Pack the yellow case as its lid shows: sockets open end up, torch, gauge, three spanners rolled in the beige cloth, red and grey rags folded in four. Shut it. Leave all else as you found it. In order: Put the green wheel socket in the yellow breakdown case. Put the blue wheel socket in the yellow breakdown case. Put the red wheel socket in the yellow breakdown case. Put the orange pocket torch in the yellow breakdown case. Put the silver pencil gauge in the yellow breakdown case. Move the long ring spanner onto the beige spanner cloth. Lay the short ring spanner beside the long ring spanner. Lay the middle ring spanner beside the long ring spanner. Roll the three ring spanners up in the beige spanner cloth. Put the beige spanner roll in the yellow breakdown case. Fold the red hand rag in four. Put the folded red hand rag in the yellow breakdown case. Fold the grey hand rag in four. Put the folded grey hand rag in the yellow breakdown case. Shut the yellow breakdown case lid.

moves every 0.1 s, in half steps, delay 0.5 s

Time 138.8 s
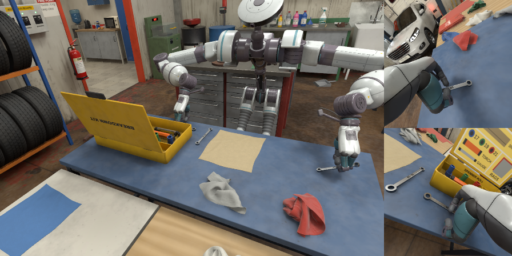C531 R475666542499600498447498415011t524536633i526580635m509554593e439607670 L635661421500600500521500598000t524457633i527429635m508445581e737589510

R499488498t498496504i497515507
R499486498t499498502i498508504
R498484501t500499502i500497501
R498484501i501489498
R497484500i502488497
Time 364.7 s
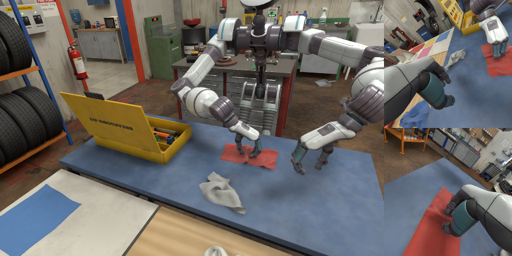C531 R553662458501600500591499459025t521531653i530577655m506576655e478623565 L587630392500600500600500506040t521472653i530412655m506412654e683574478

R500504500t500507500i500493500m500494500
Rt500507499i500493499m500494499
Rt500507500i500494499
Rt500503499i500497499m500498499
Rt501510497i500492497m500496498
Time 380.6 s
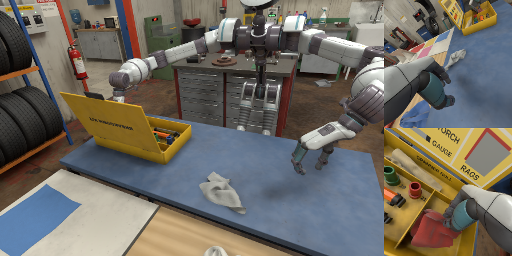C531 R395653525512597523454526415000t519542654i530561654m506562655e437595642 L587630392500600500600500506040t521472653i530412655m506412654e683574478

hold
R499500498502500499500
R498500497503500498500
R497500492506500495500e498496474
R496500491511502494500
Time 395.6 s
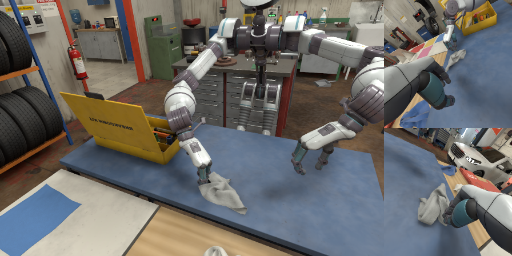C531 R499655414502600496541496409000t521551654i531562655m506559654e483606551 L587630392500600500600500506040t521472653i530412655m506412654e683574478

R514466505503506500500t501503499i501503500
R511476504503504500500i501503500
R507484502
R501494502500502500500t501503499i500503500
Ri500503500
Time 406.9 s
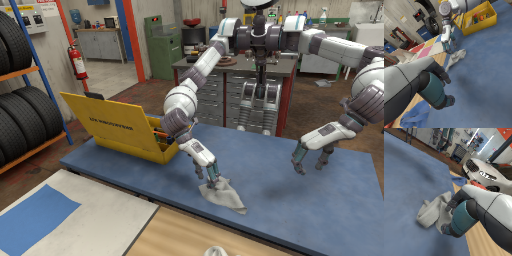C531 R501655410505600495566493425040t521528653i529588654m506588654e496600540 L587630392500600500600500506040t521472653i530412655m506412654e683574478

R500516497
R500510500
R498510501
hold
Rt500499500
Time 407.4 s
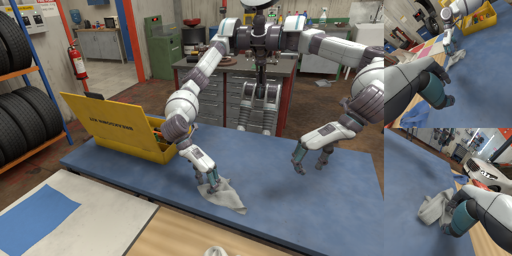C531 R501661410505600495566493425040t521528653i529588654m506588654e499601539 L587630392500600500600500506040t521472653i530412655m506412654e683574478

hold
Rt500501500m500499500
R500508497t500504500i500497500m500496500
hold
R502508496i500497500m500496500
R503508498t500504500i500497500m500496500
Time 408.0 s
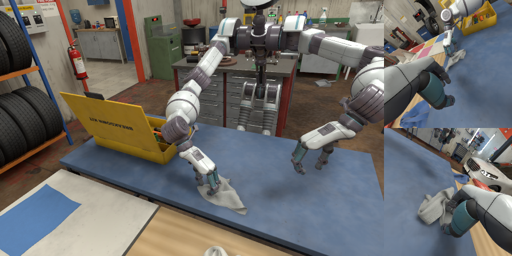C531 R501662409504600495566493425040t521528653i529588654m506588654e500600538 L587630392500600500600500506040t521472653i530412655m506412654e683574478

R505508496i500497500m500496500
R505508494t500504500i500497500m500496500
R507508492t500504500i500497500m500496500
R508508494t500504500i500497500m500496500
R505508496t500504500i500497500m500496500
R504508495t501504500i500497500m500496500
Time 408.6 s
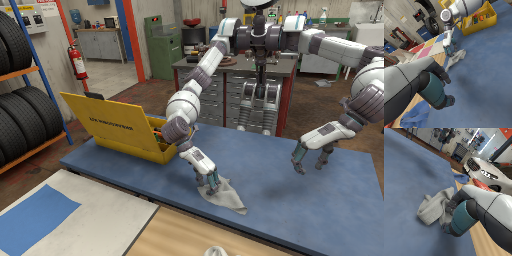C531 R502662409504600495566493425032t521532653i529584654m506582654e501600537 L587630392500600500600500506040t521472653i530412655m506412654e683574478

R504508495t501505500i501497500m500496500
Ri501497500m500496500
R503508498t500504500i500497500m500495500
R503508498t500505500i500497500m500495500
Rt500505500i500497500m500495500
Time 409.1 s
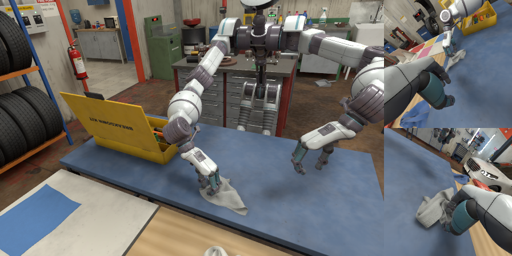C531 R503662407505600495566493425022t521536653i529580654m506576654e504598535 L587630392500600500600500506040t521472653i530412655m506412654e683574478

Rt500505500i500497500m500495500
Rt500505500i500497500m500495500
Rt500505500i500497500m500495500
Rt500506500i500496501m500495500
Rt500506500
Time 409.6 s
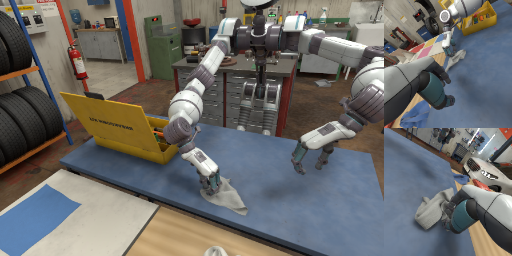C531 R504662407505600495566493425011t521541653i530575654m506569654e506597534 L587630392500600500600500506040t521472653i530412655m506412654e683574478

Rt500506500i500495500
Rt500507499i500493499
Rt500508499i500493499
R500508497t500504499i500493499
Rt500505498i500497499
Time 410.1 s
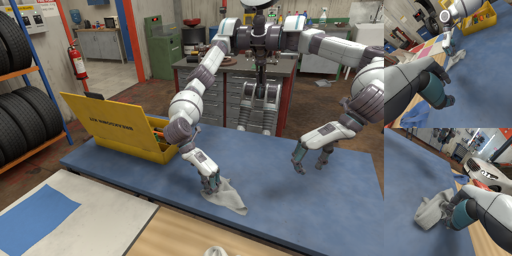C531 R504662407505600495566493425000t521546654i530571655m506563655e506597534 L587630392500600500600500506040t521472653i530412655m506412654e683574478

Rt501512496i499493497m500496498
Rt502520493i499489495m500494497
Rt502524492i499486495m501493497
hold
Rm501494497
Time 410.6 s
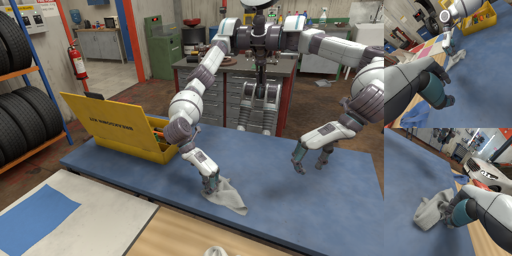C531 R504662407505600495566493425000t521549655i530567656m506562655e506597534 L587630392500600500600500506040t521472653i530412655m506412654e683574478

hold
hold
R500504500
R500502500
R500496503
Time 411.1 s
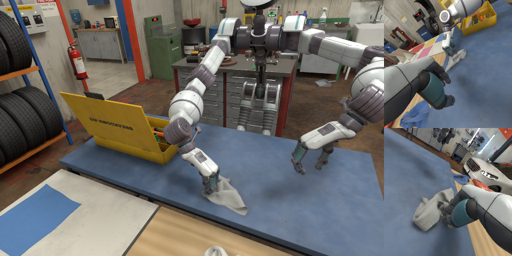C531 R504662406505600495566493425000t521550654i530566655m506561655e506597534 L587630392500600500600500506040t521472653i530412655m506412654e683574478

R500488503
R500482503
R502480503
R502478503500502500500
R505474504500506500500e466504518
R510466507503510500500e458506524
R511462512503512500500e456508528
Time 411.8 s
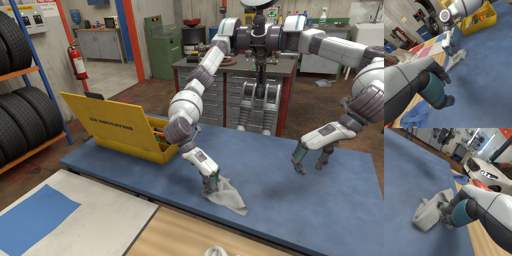C531 R504660407505600495566493425000t521550654i530566655m506560655e504598535 L587630392500600500600500506040t521472653i530412655m506412654e683574478

R514460512503512500500
R513458510500514500500
R514458512500514500500
R514460512503514500500
R513458510503512500500
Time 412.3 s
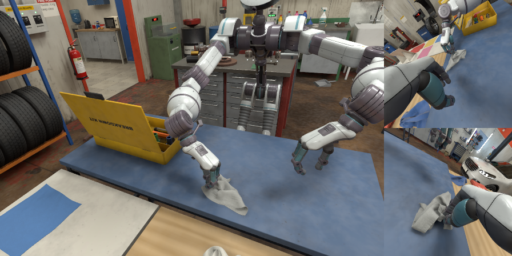C531 R505654408504600495563494423000t521550654i530566655m506560655e497599539 L587630392500600500600500506040t521472653i530412655m506412654e683574478

R513462508502510499500
R508474507500508500500
R505484504500506500500
R501494502
Ri499486494
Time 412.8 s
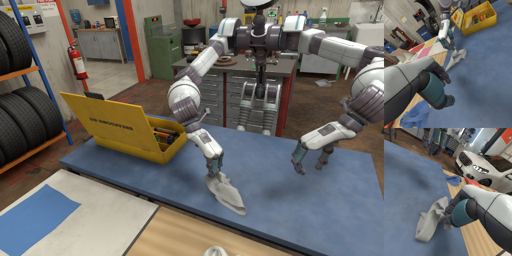C531 R509642411502600496552496415000t521550654i530566655m506560655e487599545 L587630392500600500600500506040t521472653i530412655m506412654e683574478

hold
hold
hold
hold
R502494503501502502500 L501498502503498500500t500498500i500502500m500502500
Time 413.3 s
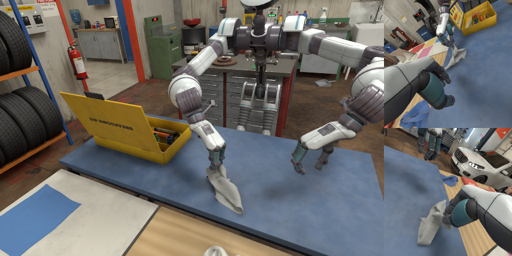C531 R510637412502600496548496412000t521550654i530566656m506560655e485599547 L587630392500600500600500506040t521472653i530412655m506412654e683574478

R504486505 L504496505507494502500
R506472508500506500500 L507492510512488503500
R510464513500508500500 L511490514518484507500
R512454516500508500500e477482512 L513488518520482507500
R513450518500508500500 L513488518523480508500
R512448516500510500500 L513486518524480509500
R513452518502510499500 L513488518524480509500e524496509
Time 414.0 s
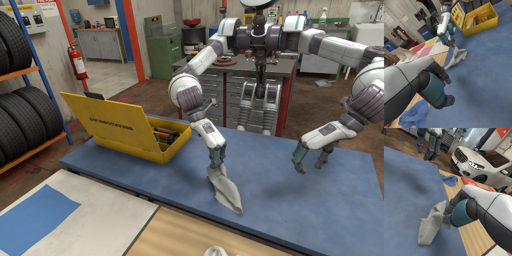C531 R511635413502600497546496411000t522550654i531566655m506560655e484598547 L588629393498600505599501510036t521470653i530414655m506414654e684574478

R513452518502510499500 L513488518523480508500
R513450518500510500500 L513486518523480508500
R510450517500510500500 L514488519526480508500
R512450516500510500500 L514488519524480509500
R515450516502510499500 L514490519523480508500
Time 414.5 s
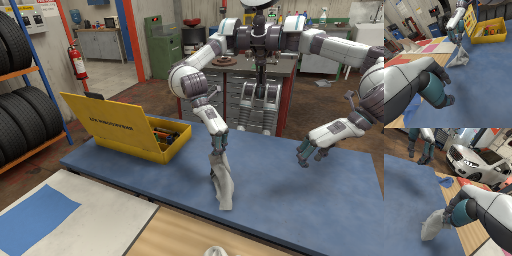C531 R514624417501600496539496408000t522550654i531566655m506560655e479594550 L590626398490597521596504526036t521470653i530414655m506414654e688575480

R514452519502510499500 L514490519523478508500
R514452522500510500500e483476508 L510488520523478511500
R513454525498512501500 L508490521521480512500
R514458529500512500500 L502492523519480516500
R515456531500512500500 L497490522516478518500e543506525
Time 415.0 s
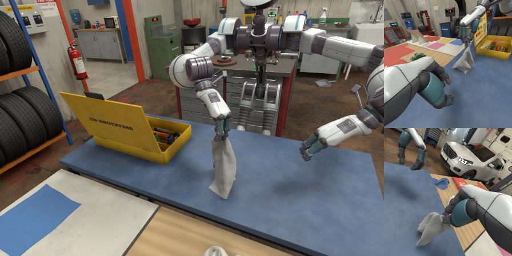C531 R517611421501600496531496405000t522550654i531566655m506560655e476590552 L593622404478590538590503544036t521470653i530414655m506414654e695575482

R517460532500512500500 L495496526516478518500e545506527
R517460532500512500500 L492494526514478519500e543510528
R517462532500510500500 L493498528514478519500e544514529
R515458531497510500500 L492494526513478520500e544510529
R515460531499512498500 L492496526514478519500
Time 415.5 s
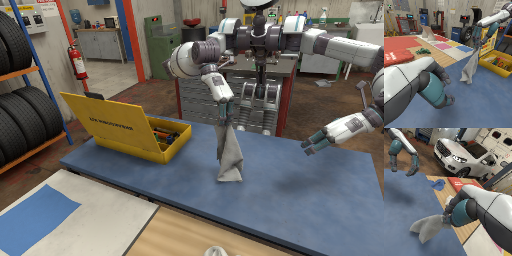C531 R521598428501600496520495402000t522550654i531566655m506560655e471584554 L594619410459577549578503562036t521470653i530414655m506414654e707577488

R514458532500512500500 L492494526516478521500
R515456531500512500500 L490494527516478521500
R517460532500512500500 L491498529514478519500
R517458532500512500500 L490496527514478519500
R517458532498512501500 L490496527514478519500
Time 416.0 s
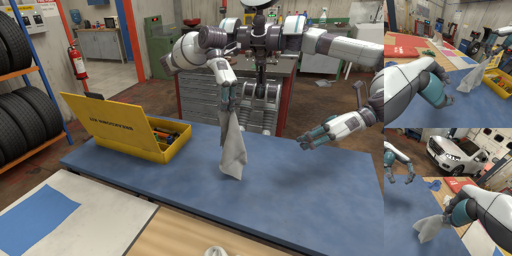C531 R525588437501600494510494401000t522551654i531566655m506560655e468581557 L591617417438563547564506577036t521470653i530414655m506414654e718579495

R515460531498512501500 L490496527514478519500e530518530
R515460531500512500500 L491496529513478520500e527524530
R514460529500512500500 L490496527512478519500e523526528
R515468526500510500500 L489498526512480516500e519522523
R510476520500506500500 L492498519510486513500
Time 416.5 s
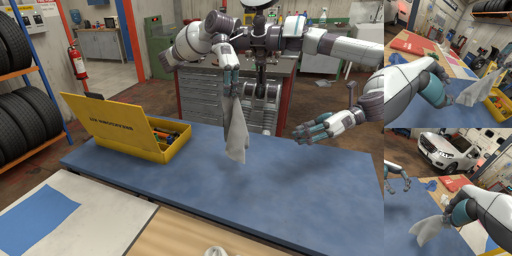C531 R529578444500600493500493400000t522551654i531566655m506560655e467577557 L588615423422546541549505587036t521470653i530414655m506414654e725581501

R504484512500504500500 L497498512507492510500
L496498505504496505500
hold
hold
L500500500
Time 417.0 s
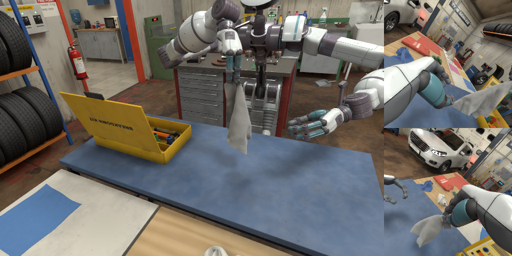C531 R533569452499600491490491401000t522551654i531566655m506560655e466571557 L585614429409529529531501595036t521470653i530414655m506414654e731586508

hold
hold
hold
hold
hold
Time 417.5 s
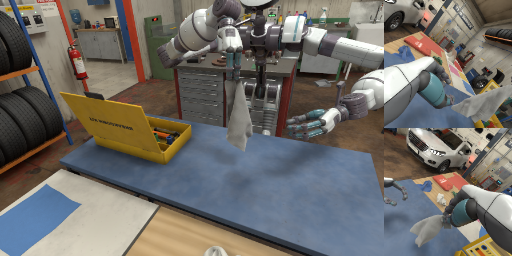C531 R533567453499600491489491401000t522551654i531566655m506560655e466570557 L585613430407526527528500596036t521470653i530414655m506414654e732587509

hold
hold
hold
hold
hold
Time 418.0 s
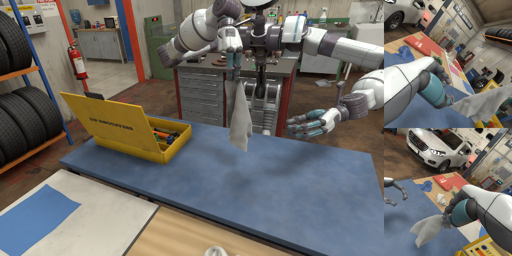C531 R533567453499600491489491401000t522551654i531566655m506560655e466570557 L585613430407526527528500596036t521470653i530414655m506414654e733587509

hold
hold
hold
hold
hold
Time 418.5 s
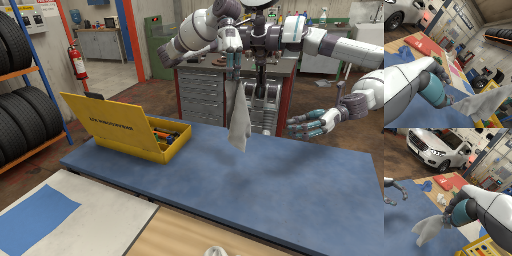C531 R533567453499600491489491401000t522551654i531566655m506560655e466570557 L585613430407526527528500596036t521470653i530414655m506414654e732587509

hold
hold
hold
hold
hold
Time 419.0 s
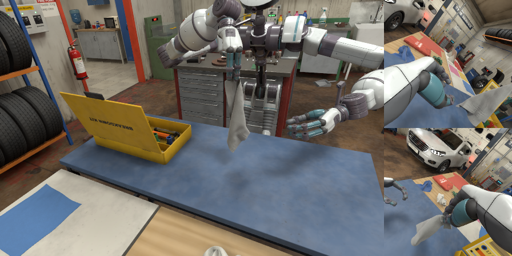C531 R533567453499600491489491401000t522551654i531566655m506560655e466570557 L585613430407526527528500596036t521470653i530414655m506414654e732587509

hold
hold
hold
hold
hold
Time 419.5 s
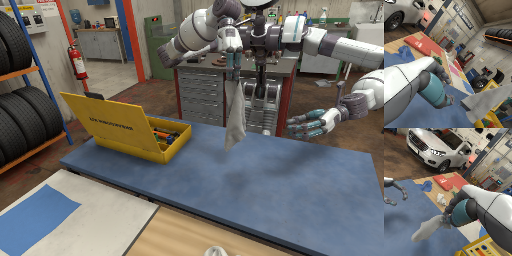C531 R533567453499600491489491401000t522551654i531566655m506560655e466570557 L585613430407526527528500596036t521470653i530414655m506414654e732587509

hold
hold
hold
hold
hold
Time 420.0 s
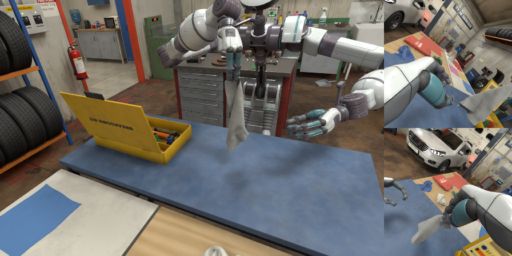C531 R533567453499600491489491401000t522551654i531566655m506560655e466570557 L585613430407526527528500596036t521470653i530414655m506414654e732587509

hold
hold
hold
hold
hold
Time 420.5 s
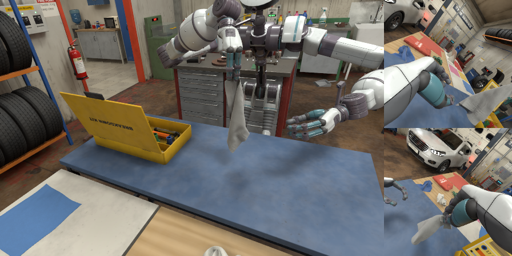C531 R533567453499600491489491401000t522551654i531566655m506560655e466570557 L585613430407526527528500596036t521470653i530414655m506414654e732587509

hold
hold
hold
hold
hold
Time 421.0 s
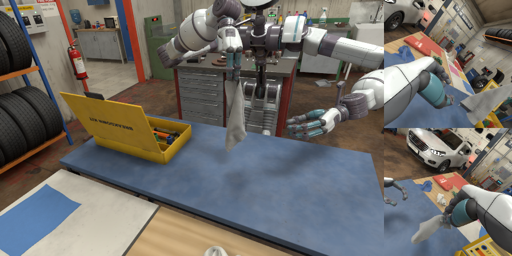C531 R533567453499600491489491401000t522551654i531566655m506560655e466570557 L585613430407526527528500596036t521470653i530414655m506414654e732587509

hold
hold
hold
hold
hold
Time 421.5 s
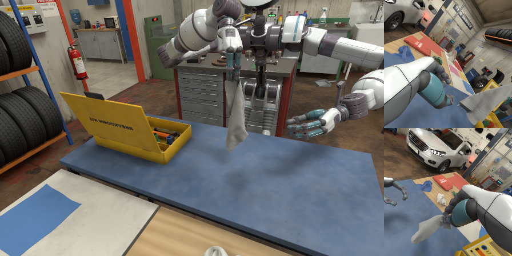C531 R533567453499600491489491401000t522551654i531566655m506560655e466570557 L585613430407526527528500596036t521470653i530414655m506414654e732587509

R501500502500496500500
R501498502500492500500
R501496502500486500500
R500496503499480498500e490502513
R501496504499474498500
R499496506499472498500
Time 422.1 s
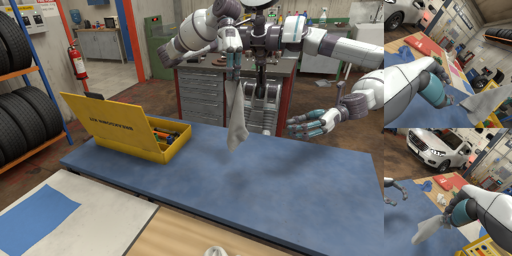C531 R533567453499600491490491401000t522551654i531566655m506560655e466570557 L585613430407526527528500596036t521470653i530414655m506414654e732587509

R501496504499472498500
R501496502499472498500
R501496502499472498500
R502496503499472498500
R501496504499472498500
